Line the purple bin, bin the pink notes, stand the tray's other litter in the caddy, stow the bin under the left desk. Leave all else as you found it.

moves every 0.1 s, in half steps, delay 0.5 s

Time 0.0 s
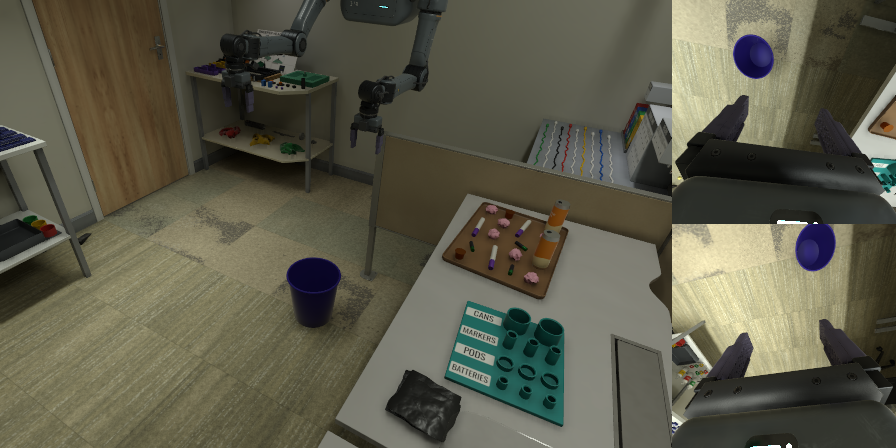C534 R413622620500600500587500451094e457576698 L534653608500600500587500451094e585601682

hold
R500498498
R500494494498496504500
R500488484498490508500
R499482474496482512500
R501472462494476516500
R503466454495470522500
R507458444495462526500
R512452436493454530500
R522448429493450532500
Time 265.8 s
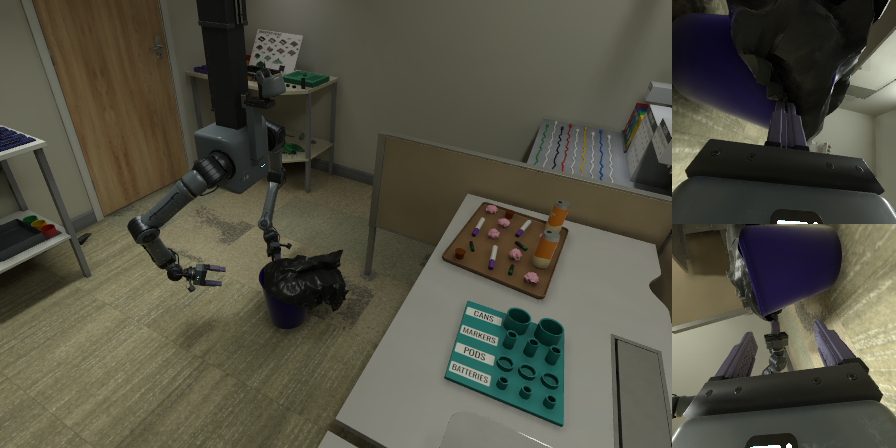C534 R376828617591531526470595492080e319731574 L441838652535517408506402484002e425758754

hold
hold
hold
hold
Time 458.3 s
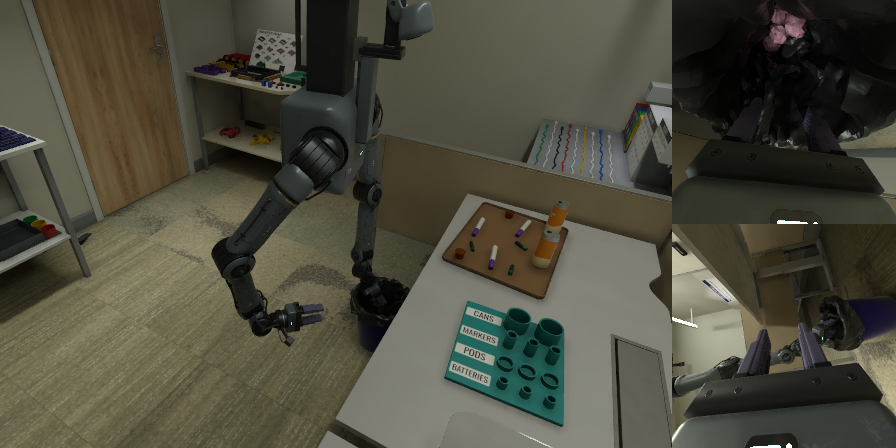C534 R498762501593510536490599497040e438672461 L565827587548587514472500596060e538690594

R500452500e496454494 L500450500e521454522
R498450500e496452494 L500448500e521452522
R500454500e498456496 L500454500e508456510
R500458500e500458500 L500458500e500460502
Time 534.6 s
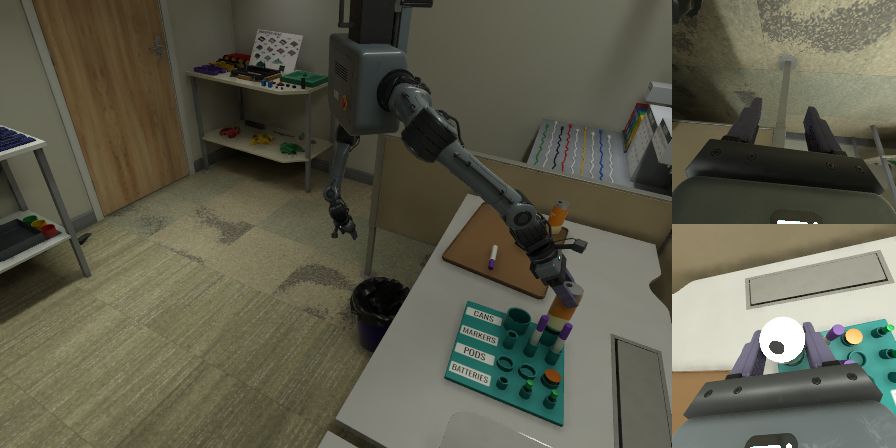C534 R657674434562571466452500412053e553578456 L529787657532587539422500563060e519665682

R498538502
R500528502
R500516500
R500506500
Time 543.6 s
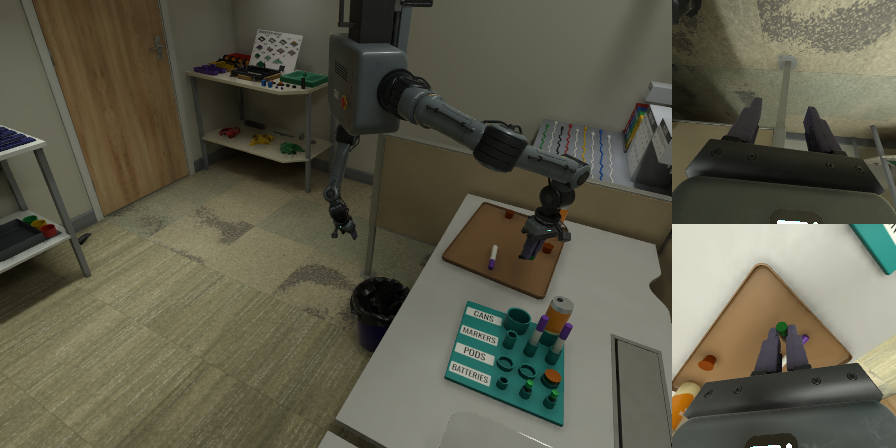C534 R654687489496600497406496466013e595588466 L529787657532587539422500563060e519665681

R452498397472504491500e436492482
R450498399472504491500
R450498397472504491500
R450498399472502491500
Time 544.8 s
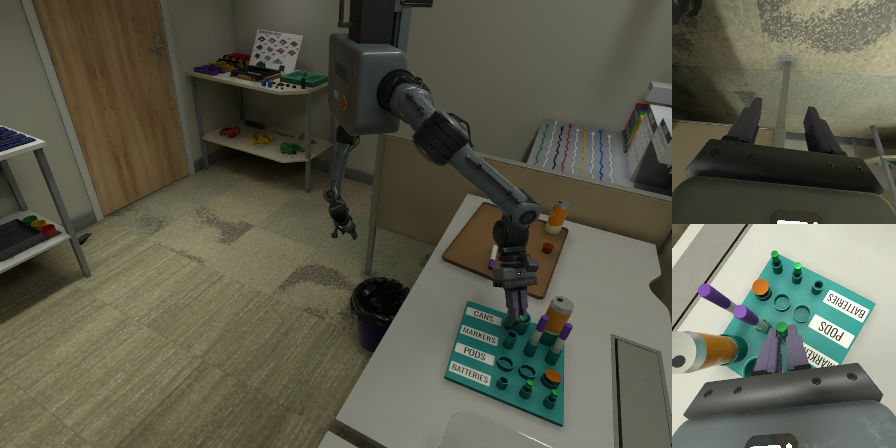C534 R621686422512577438403497477013e558579456 L528788657532587539422500563060e519665682

R489538476492500496500e554520503
R498528494498500498500e538512507
R500514500e524506503
R500506500e514502502
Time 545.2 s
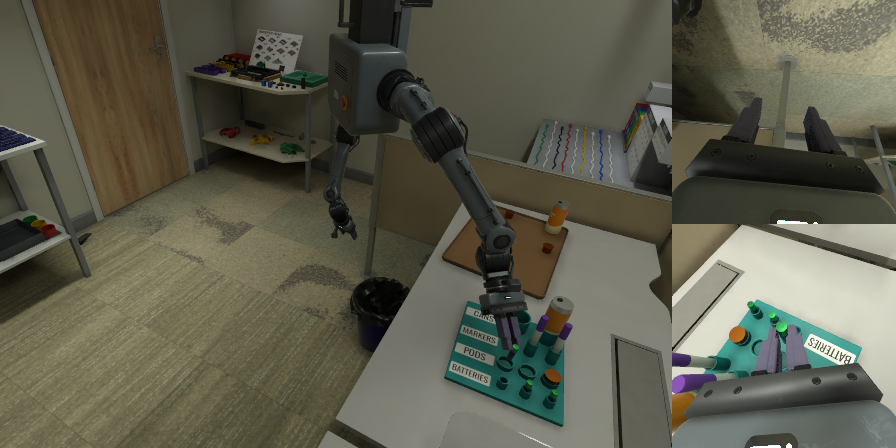C534 R610691401515561422402499481013e561579456 L528788656532587539422500563060e519665681

Re512500502
hold
hold
hold
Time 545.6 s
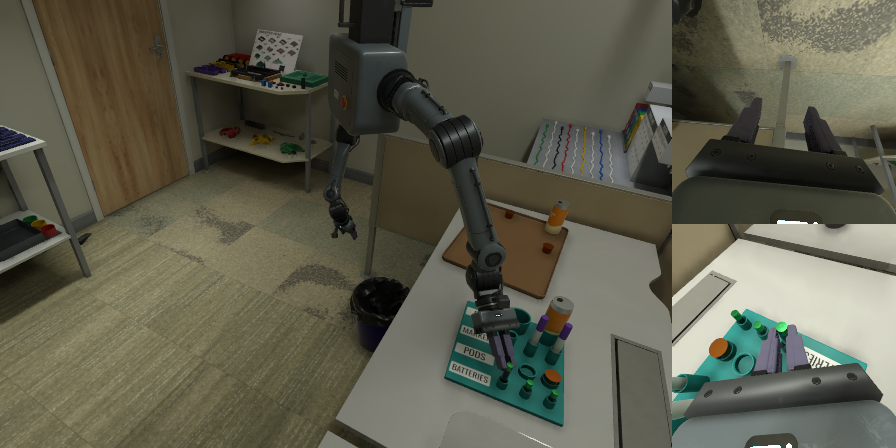C534 R608696398516557420402500481013e569582457 L529788657532587539422500563060e519665682

hold
R504502502
R506506504
R504512504500498500500
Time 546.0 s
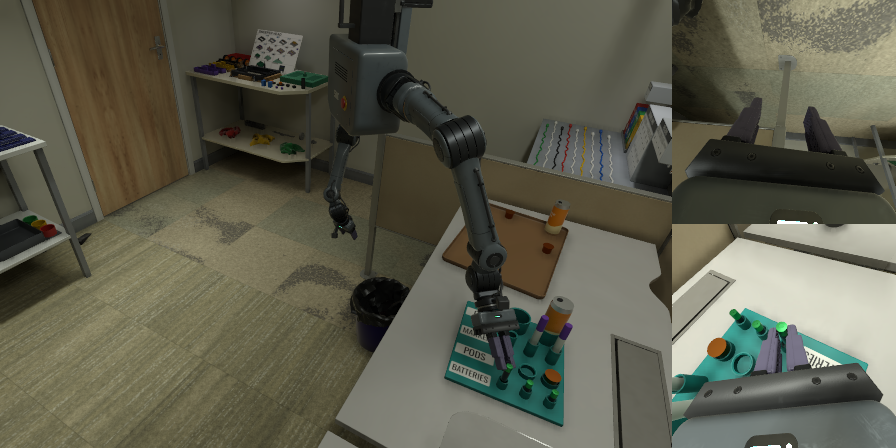C534 R608697398516557420402500481013e570581457 L529787657532587539422500563060e519666682

R502518502
R500524500
R500526500
R500520500
R500514500
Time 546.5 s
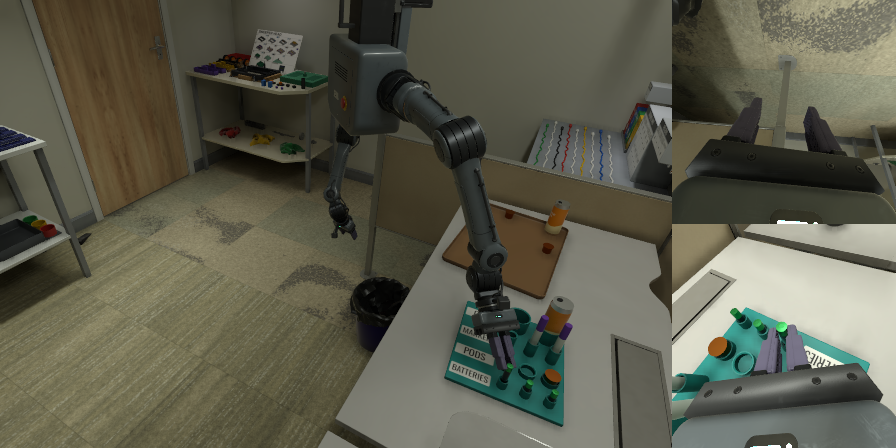C534 R609697398516557420402500481013e572582458 L529787657532587539422500563060e519666682

hold
R500502500
hold
hold
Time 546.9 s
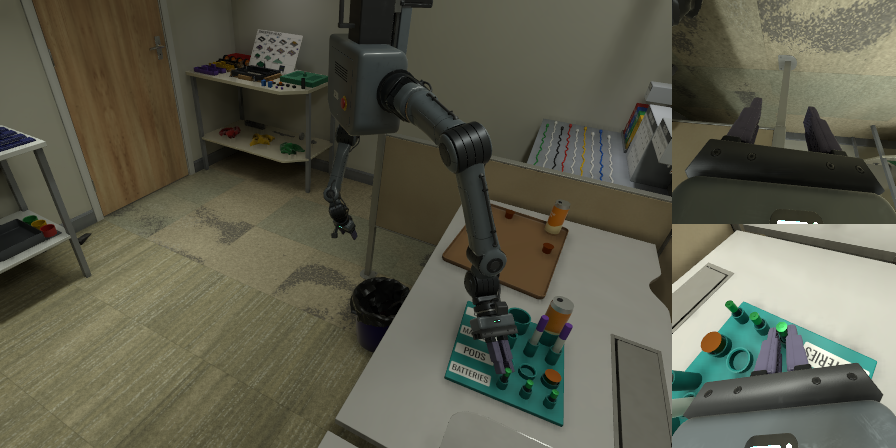C534 R609703398517557420402500480013e576586459 L529787657532587539422500563060e519666682

R500500500500500500511
hold
hold
hold
hold
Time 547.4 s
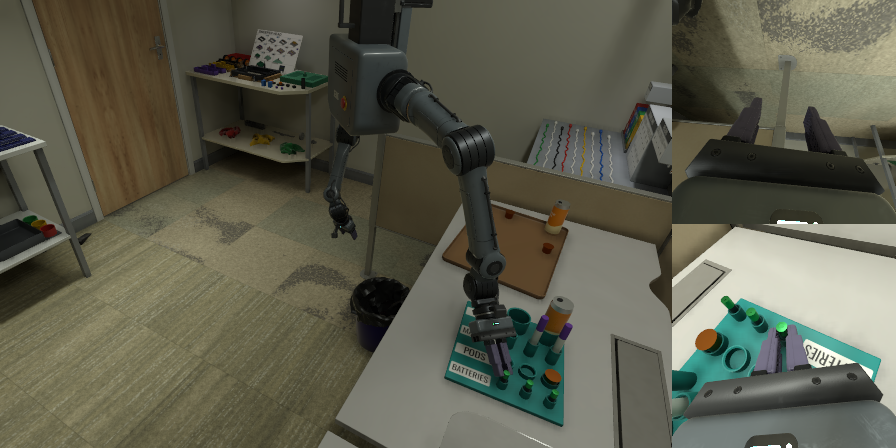C534 R609704398516558420402500480013e577587459 L529787657532587539422500563060e519666682

hold
R502476506500500500531
R506434514500498502500
R515416534502496502500
R525430561504494502500
R536454585506492504500
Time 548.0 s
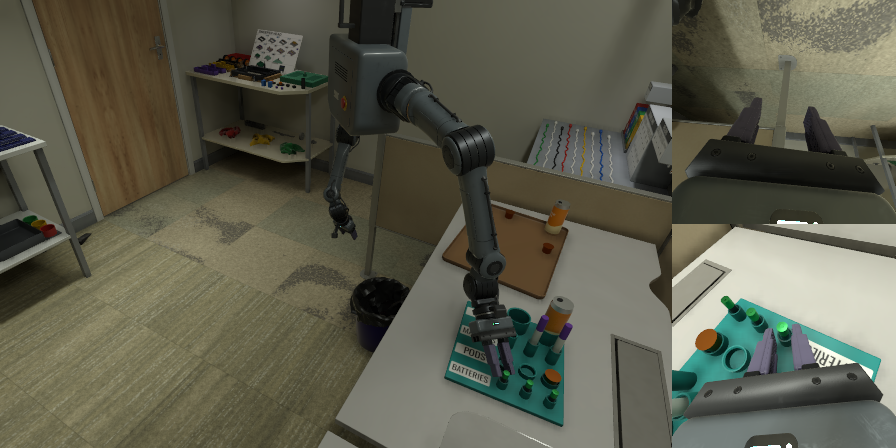C534 R609704398516558420402500480024e577587459 L529787657532587539422500563060e519666682

R542476599506490504500
R544488603506490502500
R542494603506490502500
R542498603506492504500
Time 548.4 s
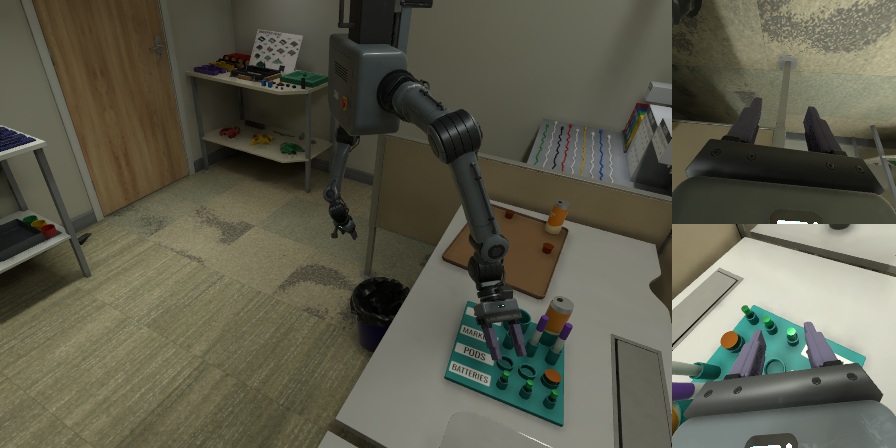C534 R611691404517559421402499478055e567578457 L528788656532587539422500563060e519666682

R542500603506492504500
R544502603506492504500
R542502603504492504500
R542502603504492504500
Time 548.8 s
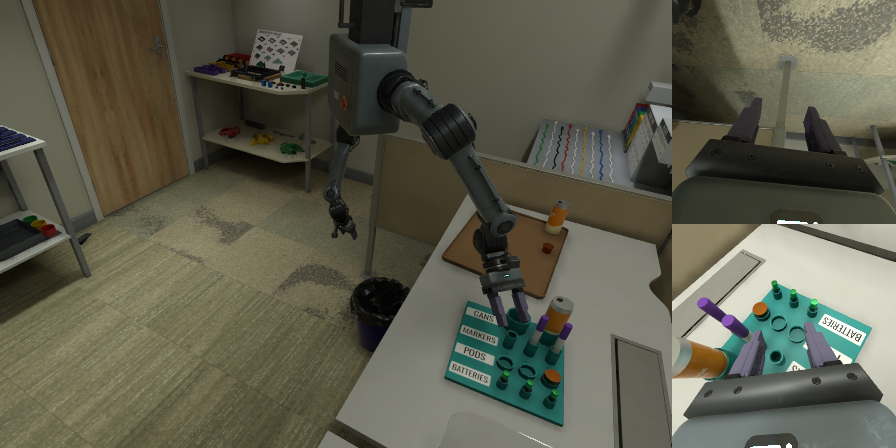C534 R621685428522563426405498470055e564577457 L528787657532587539422500563060e519666682

R542502603506492504500
R534504585504494504500
R521502552502496502500e553514523
R511504530502498502500e538496515
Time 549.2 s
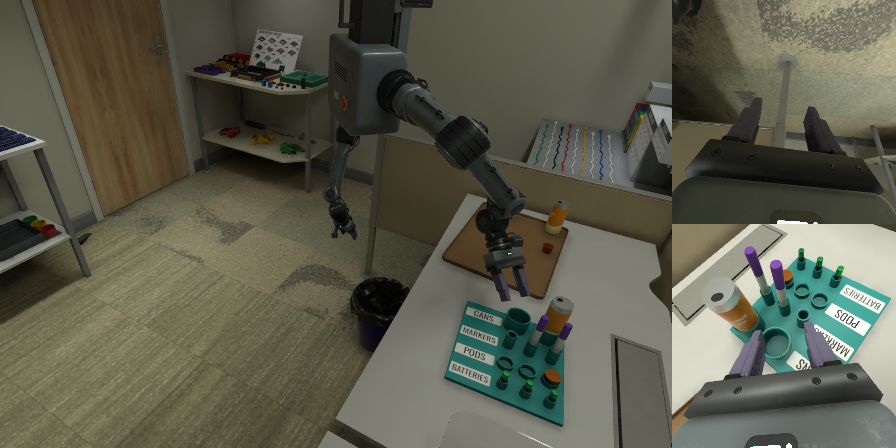C534 R631685451525567430407497464055e577584459 L528787656532587539422500563060e519666682

R509502524502498502500e541486521
R511500522e541484521
R511498522500498500500e536484519
R509498522500498500500e534486517
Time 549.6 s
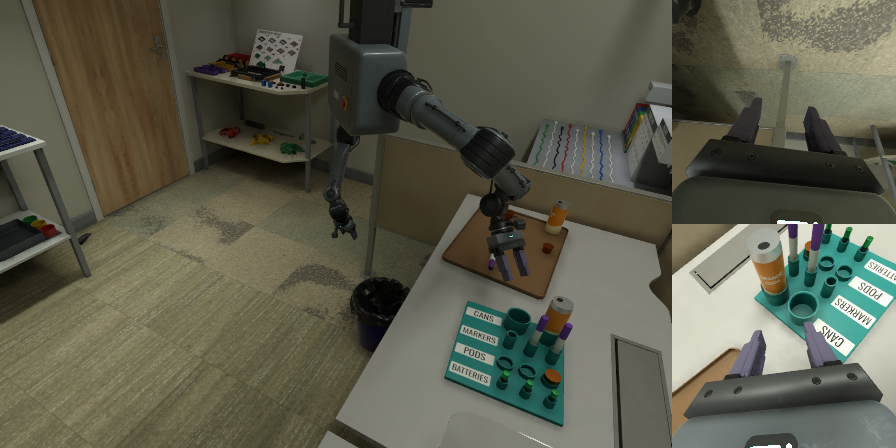C534 R638686469527570434409497459055e593591465 L529787657532587539422500563060e519665682

R509500524502498502500e530488519
R511500530502498502500e537488525
R523502557504496502500e561484553
R536502589504492502500e588482576
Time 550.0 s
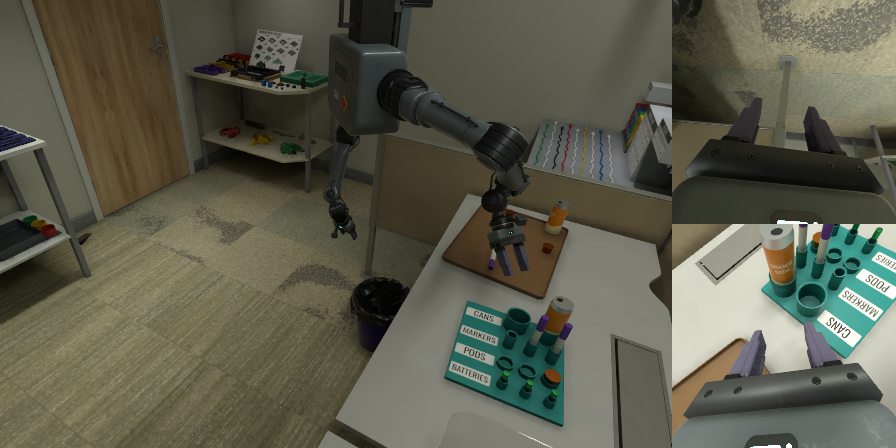C534 R640686474528570435410497458055e601588469 L529787657532587539422500563060e519665681

R543500605506490504500e586482588 Le502502504
R541502605506492504500e572486588
R540502601506492504500e560494583
R540502603506492504500
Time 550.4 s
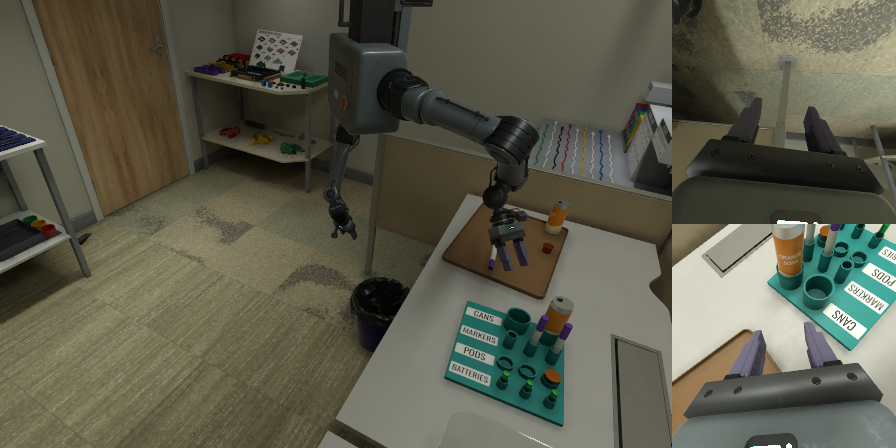C534 R643686482529572437411497455055e611584476 L528788656532587539422500563060e518665681

R541502605506492504500
R541502605506490504500e540486589
R540502603506490504500e534480589
R542500603506490502500e526494579
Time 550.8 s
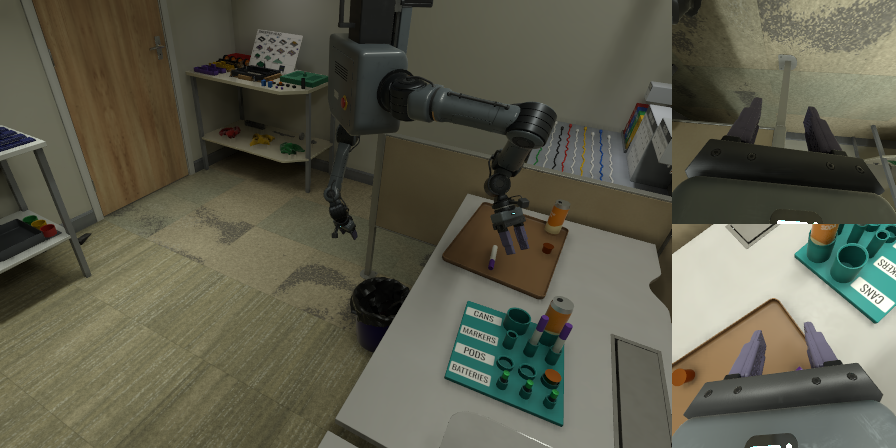C534 R653686504531575442414496449055e627582496 L529787657532587539422500563060e519665682

R540502603506492504500e520504574
R538502603506492504500e516506572
R540500603506490504500e512506570
R542502603508490502500e508504568
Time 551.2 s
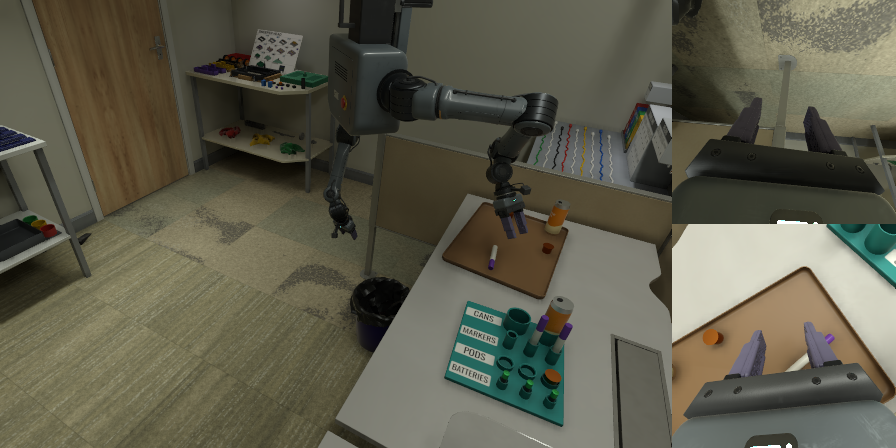C534 R662687527533578447418496443055e636580515 L529787657532587539422500563060e519665682

R540502603506492502500
R540502603506492504500
R540502603506490504500
R540504601506490502500
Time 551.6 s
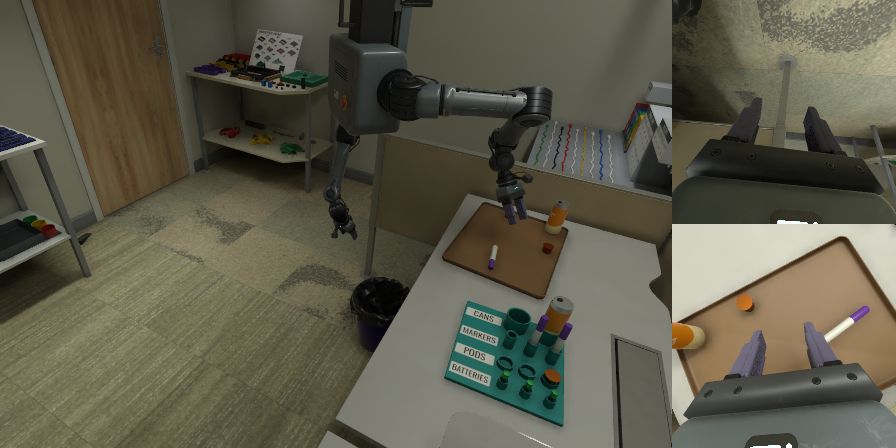C534 R670687547534581452421497439055e639581527 L529787657532587539422500563060e519665681

R540508603506490502500
R538514597506492502500
R526522569506494502500
R513526536
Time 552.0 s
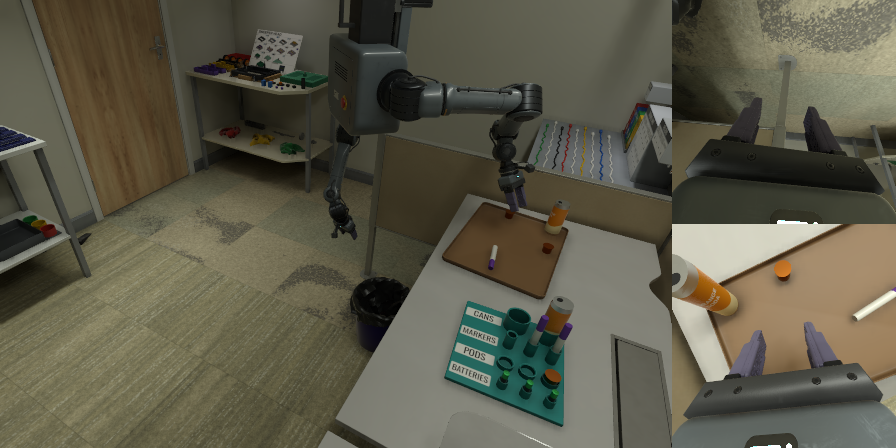C534 R680687572535584459426498433055e640584547 L529787657532587539422500563060e519665682

R504522510
R500512500
R502504498
hold
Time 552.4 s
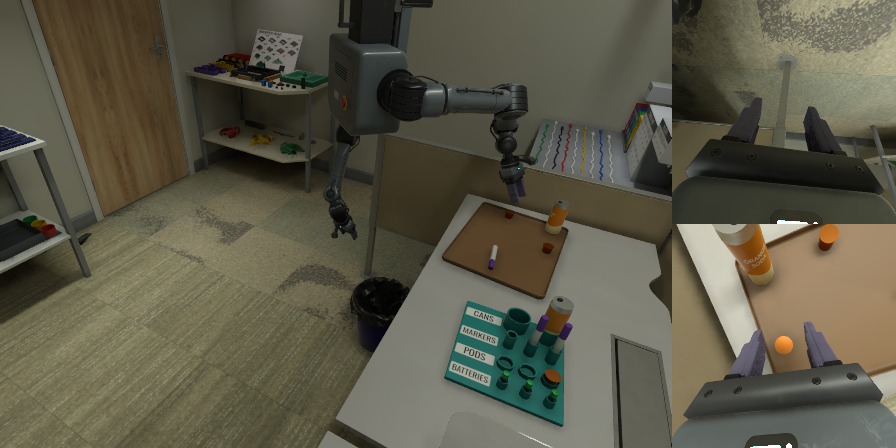C534 R688691593535587465430499428055e637589563 L529787657532587539422500563060e519665682

R500500500
hold
hold
hold
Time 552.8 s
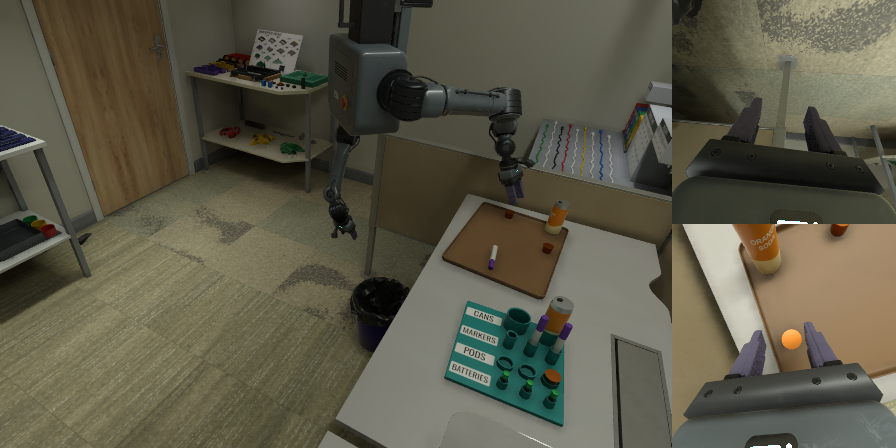C534 R689694594536587465430500428055e637592565 L528787657532587539422500563060e519665682

R496530494
R492560490500498500500
R490562494
R496546498
R500530500
R502520500
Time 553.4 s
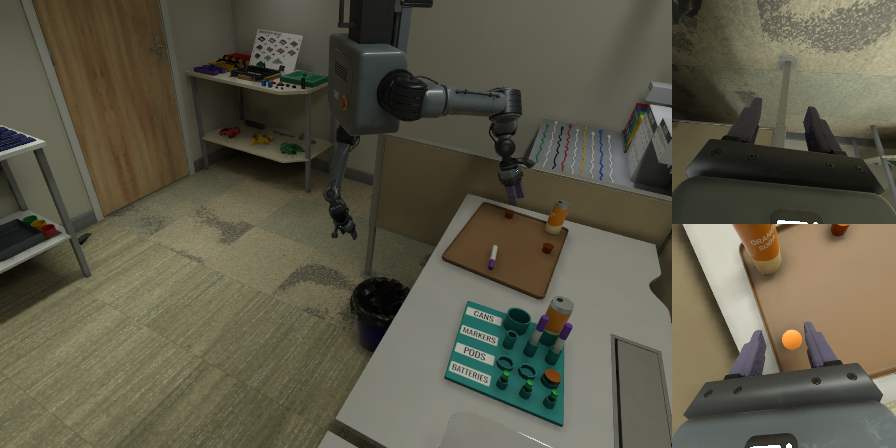C534 R689696593536587465430500428055e636593565 L529787657532587539422500563060e519665682

hold
hold
hold
R500500500500500500497
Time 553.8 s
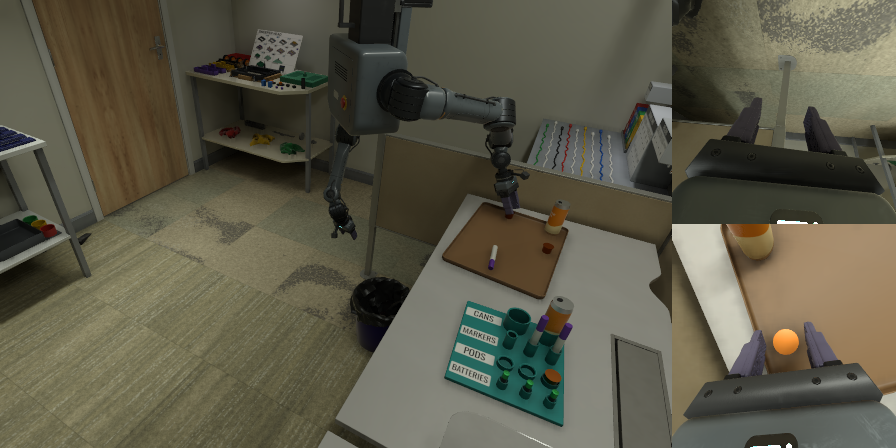C534 R687707592536587465431500428055e635601567 L528787657532587539422500563060e519665682

hold
hold
hold
hold
R500500500500500500497
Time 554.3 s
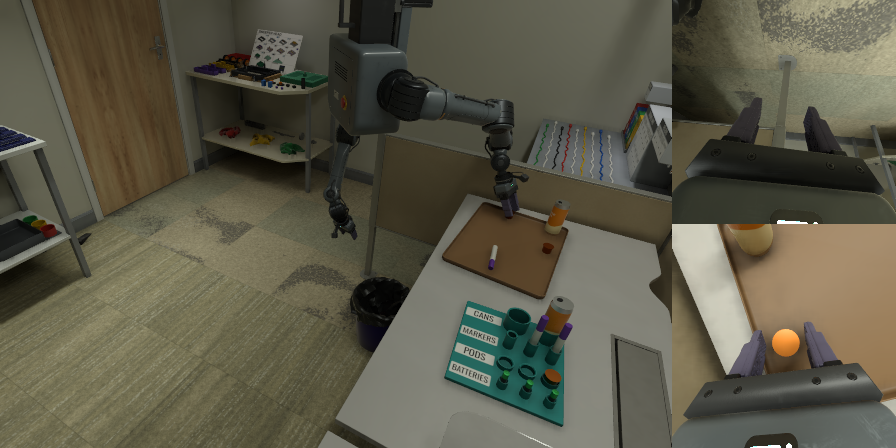C534 R687708592536587465431500428055e634602567 L529787657532587539422500563060e519665682

hold
R500500500500500500497
hold
R500500500500500500497
hold
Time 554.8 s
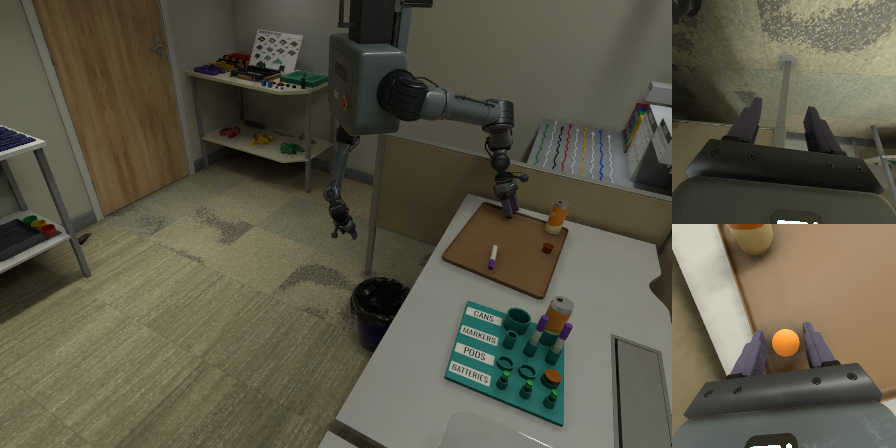C534 R687708592536587465431500428049e634602567 L529787657532587539422500563060e519665682

R500500500500500500497
hold
R500500500500500500497
hold
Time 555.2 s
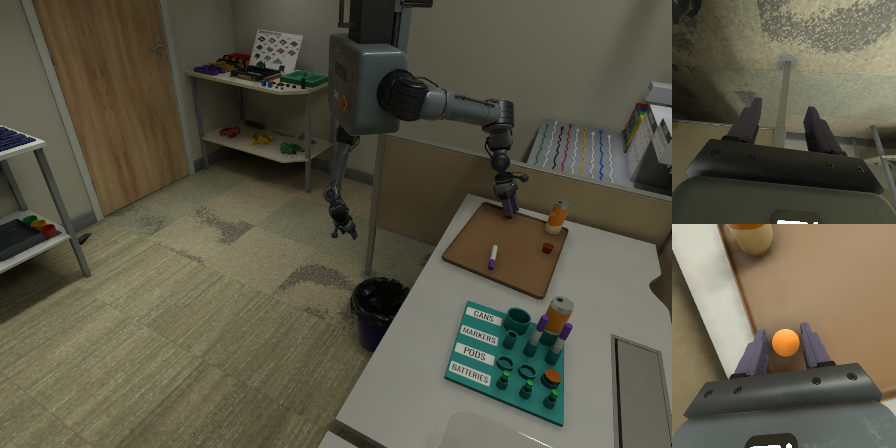C534 R687708592536587465431500428043e634602567 L529787657532587539422500563060e519665682

R500500500500500500497
hold
R500500500500500500497
hold
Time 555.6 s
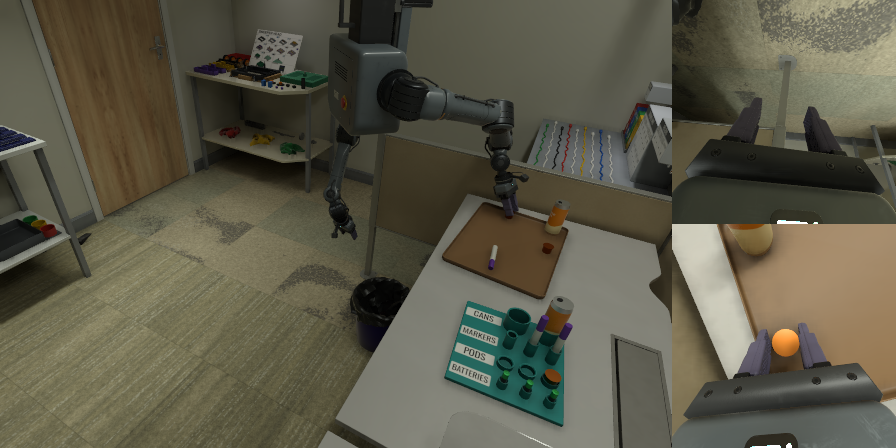C534 R687708592536587465431500428037e634602567 L529787657532587539422500563060e519665682

hold
R496456488
R489416470500502500500
R485412444
R474434423
R466456407
R462476401500502500500e506464402
R462488397e498468406
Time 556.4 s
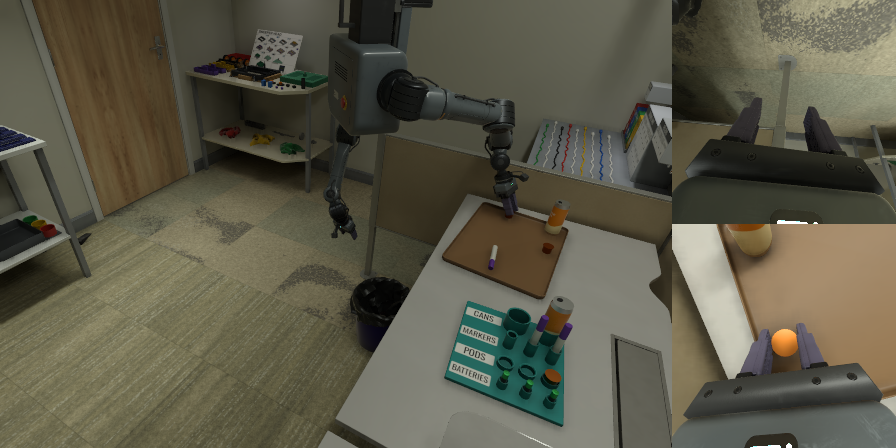C534 R686702591536587466431500428036e637595561 L528787657531587539422500563060e519665682

R462492397e492480402
R462496397500502502500e488486406
R462498397
R462500397500502500500
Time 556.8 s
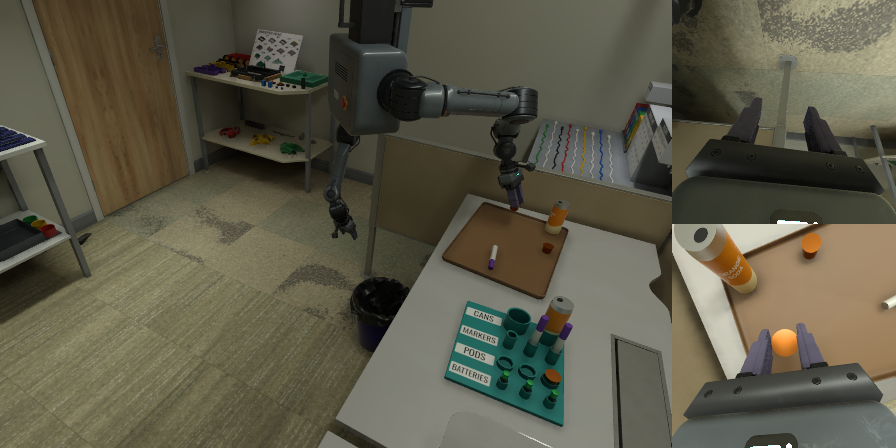C534 R680689574536587465430500428036e641584540 L529788657532587539422500563060e519665682

R462500397
R462500397498502500500
R462500397e441510393
R462502397500502500500e423524384
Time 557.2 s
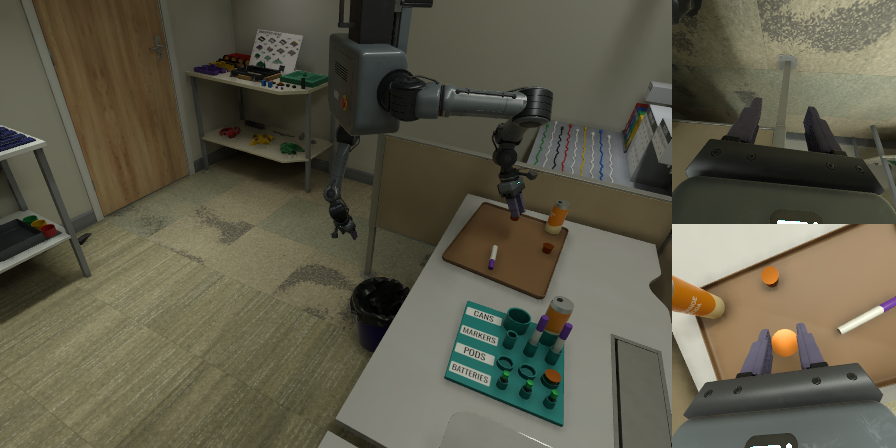C534 R672688551535587465430500429036e637580518 L529787657532587539422500563060e519665681

R459502395e409528382
R462500397500502500500e395528392
R462500397e382526401
R462500397500502500500e376518415
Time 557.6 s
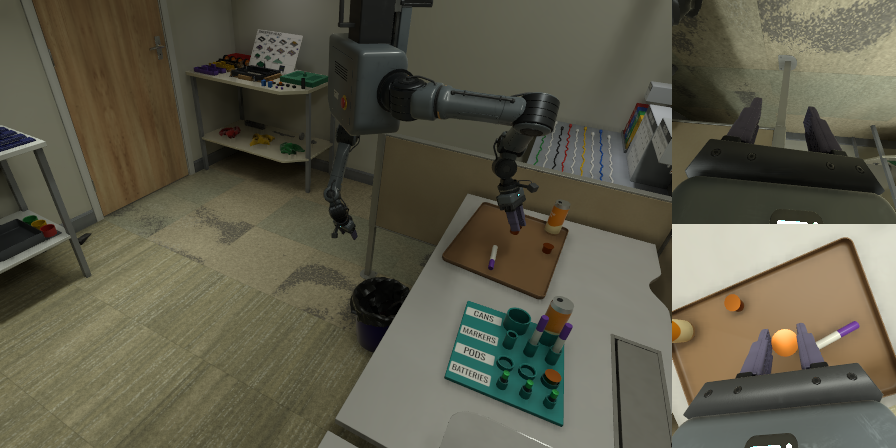C534 R663687529535586464429500430036e627580495 L529787657532587539422500563060e519665681

R461500395
R461500395
R462500397500502500500
R462500397
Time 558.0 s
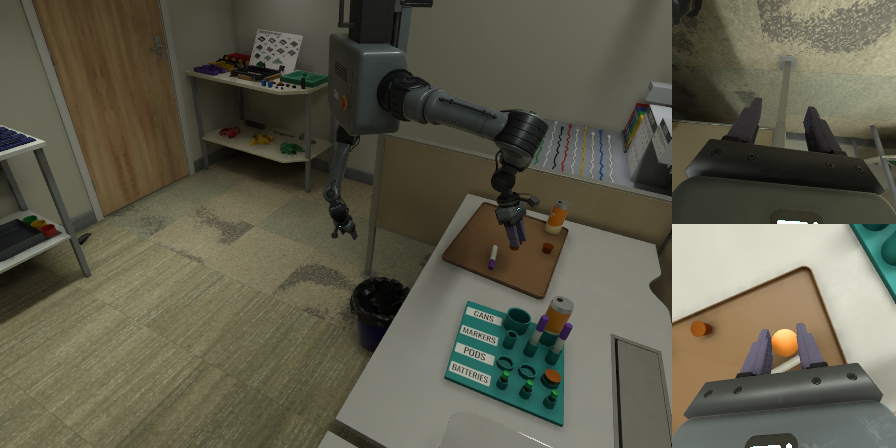C534 R654688506535587464428500431036e604586471 L528788656532587539422500563060e519666682

R462500397
R462500397
R462500397498502500500
R462500397e422496502
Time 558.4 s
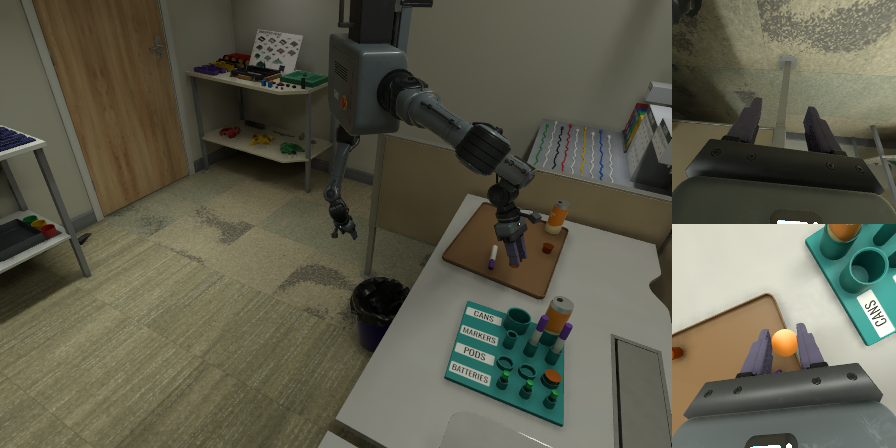C534 R645688483534587464427500432036e576588459 L529788656532587539422500563060e519665682

R462500397e428498506
R462502399e442494505
R462504397500502498500e456492507
R462508397e468494507
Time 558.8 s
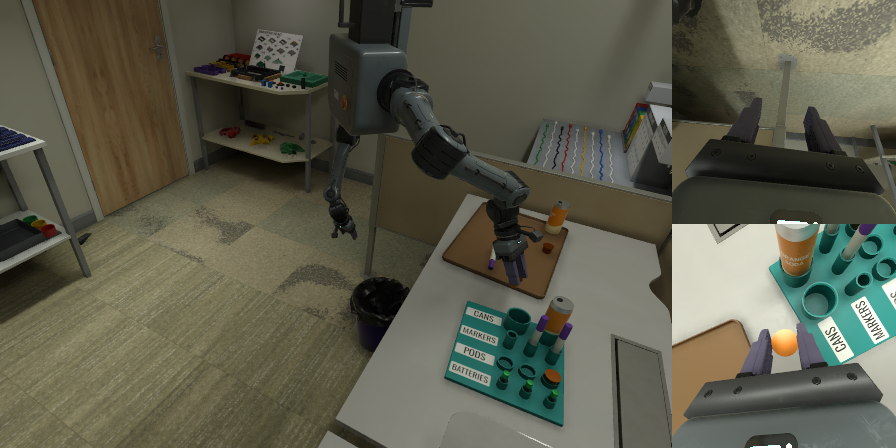C534 R637688460533587463426500432036e554587456 L528787657532587539422500563060e519665682

R462514399500502500500e482498504
R464528405e496504500
R468542415e512514500
R479546446
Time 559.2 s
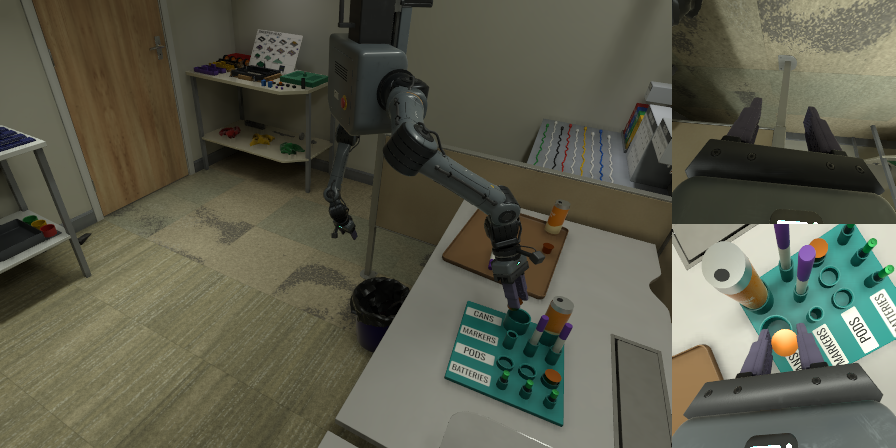C534 R628688438533587463426500433036e541586457 L528787657532587539422500563060e519665682

R491540476
R498528494500502500500
R502514500
hold
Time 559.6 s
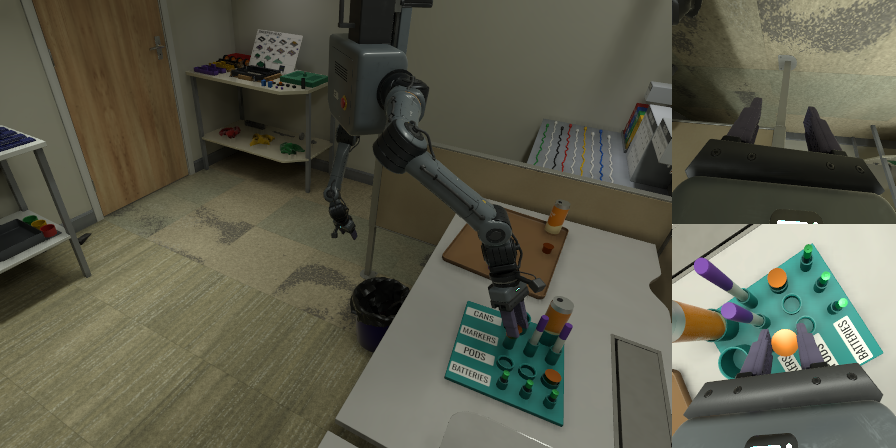C534 R620693416533587462425500434036e540587458 L529788657532587539422500563060e519665681

hold
hold
hold
R500504500
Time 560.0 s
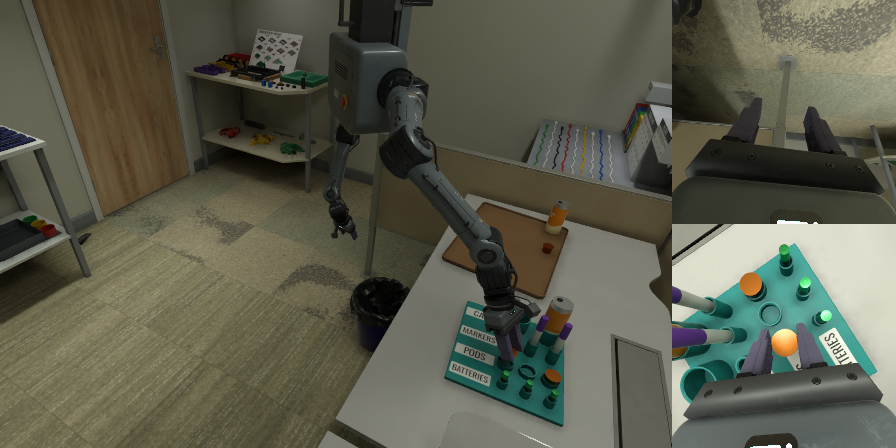C534 R618700410533587462425500434036e543589457 L529788657532587539422500563060e518665681

R502508498500498500500
R502512498
R502518500
R502520502
R500518500
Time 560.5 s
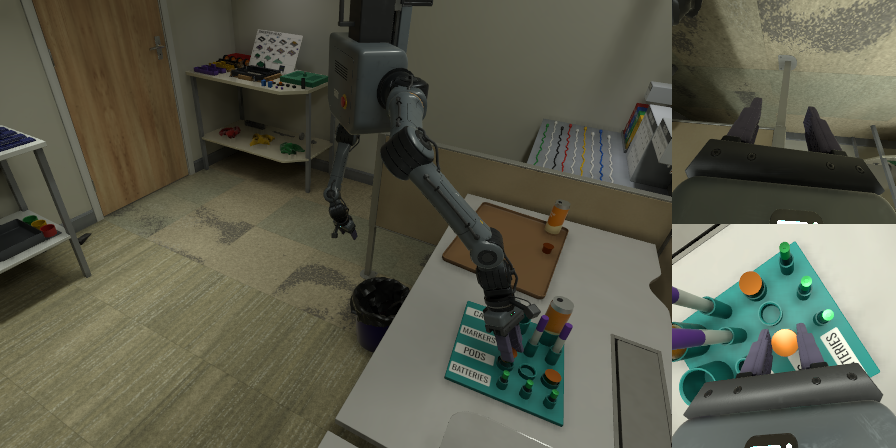C534 R618701411532587462424500435036e543589457 L529787657532587539422500563060e518665681

R498510498
R500504500
hold
hold
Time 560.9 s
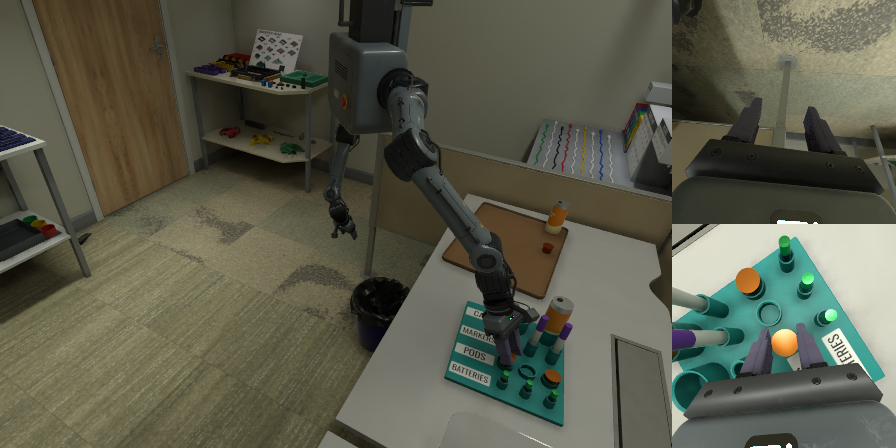C534 R618705410533587463425500434036e546591457 L529787657532587539422500563060e518665681

R500500500500500498508
hold
R498500500500500500500
hold
R502492502500500500520
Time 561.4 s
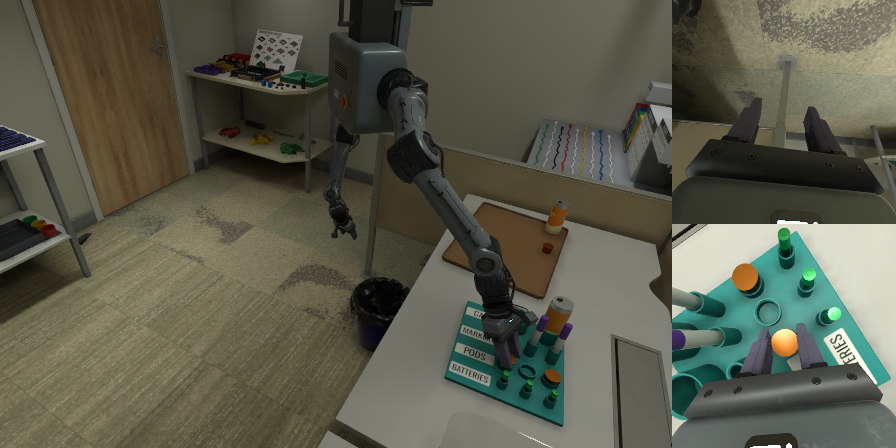C534 R618706410533587462425500434036e547591457 L529787657532587539422500563060e518665681

R504456506e474482501
R506416510500498500500e452466503
R508394512498496498500e448460507
R512392518498496498500e454462509
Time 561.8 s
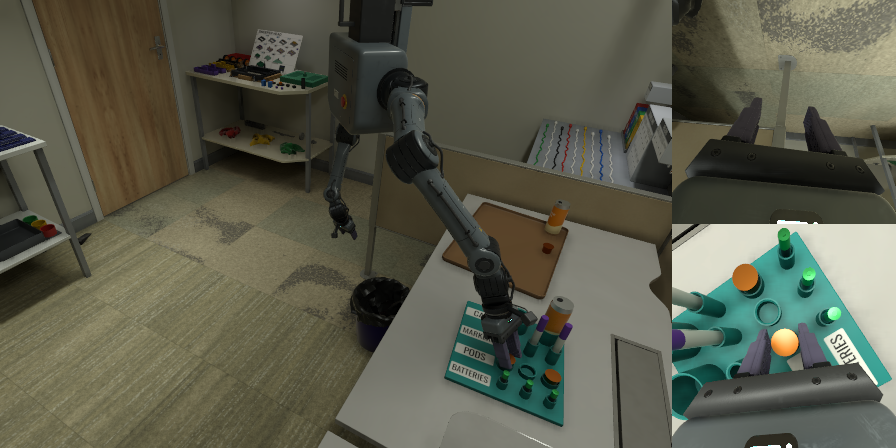C534 R618706410533586462425500434044e546591457 L528787657532587539422500563060e518665681

R517396524498496498500e462466511
R521400530498494496500e468468509
R529410543498494496500e480474506
R539420557498494496500e496478502
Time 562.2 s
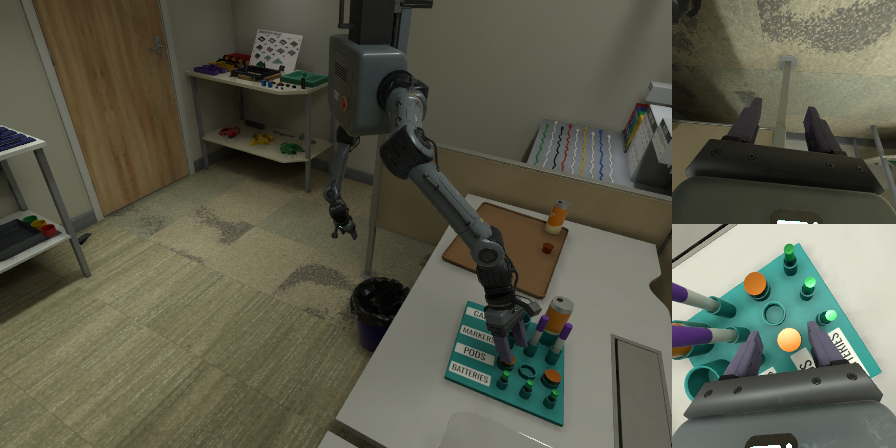C534 R619697412534586463425500433064e541588457 L529788657532587539422500563060e519666682

R548438571496494496500e508492498
R554454581496494498500
R558470587498494498500
R558482587498496496500
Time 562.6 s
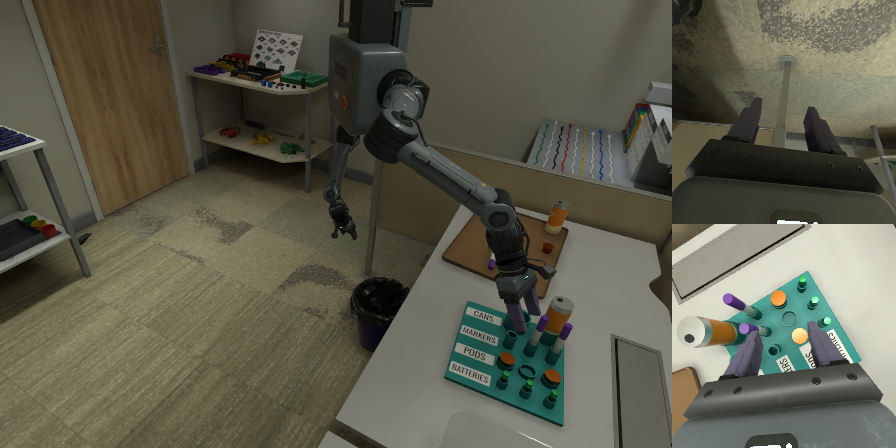C534 R623671418538585462428501430064e531578460 L529787656532587539422500563060e519665681

R560490589498496496500e558512489
R560496591498494498500e572512488
R560498591498494498500e578514492
R560500591498496498500
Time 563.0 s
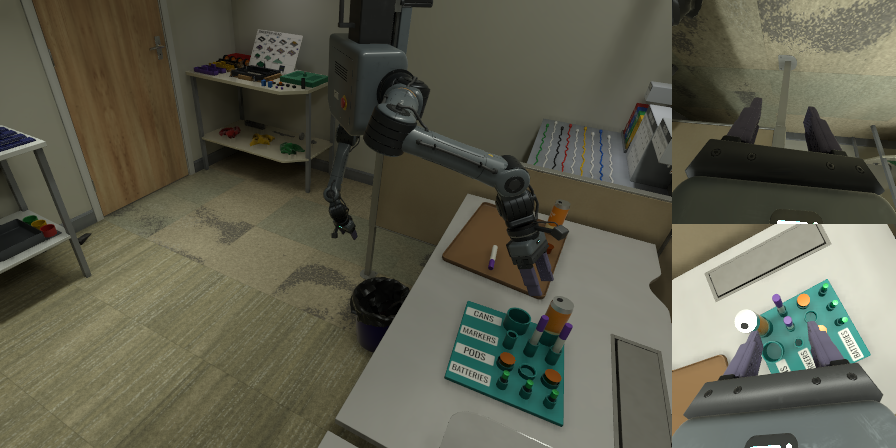C534 R634659434541583462431501427064e536577459 L528787657532587539422500563060e519665682

R560498591498496496500
R558500591498496498500
R558500589498496498500
R560500589498496498500
